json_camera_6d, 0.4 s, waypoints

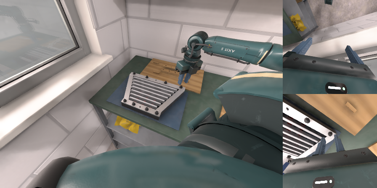R 223 -68 586, 0 68 74, 94 -25 23, 29. L -386 36 185, 0 68 73, -82 42 -39, 110. Base. Head -35 47. Camera 472, 0 -68 -73
{"right": {"position": [0.223, -0.068, 0.586], "rotation": [-0.336, -0.694, 0.636, 0.942, -0.249, 0.226], "gripper": 0.029}, "left": {"position": [-0.386, 0.036, 0.185], "rotation": [0.574, 0.598, -0.559, -0.819, 0.421, -0.391], "gripper": 0.110}, "base": [0.000, 0.000, 0.000], "head": [-0.612, 0.820]}

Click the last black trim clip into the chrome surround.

{"right": {"position": [0.217, -0.092, 0.542], "rotation": [-0.336, -0.693, 0.638, 0.942, -0.250, 0.225], "gripper": 0.060}, "left": {"position": [-0.387, 0.036, 0.185], "rotation": [0.574, 0.598, -0.559, -0.819, 0.421, -0.391], "gripper": 0.110}, "base": [0.000, 0.000, 0.000], "head": [-0.611, 0.820]}
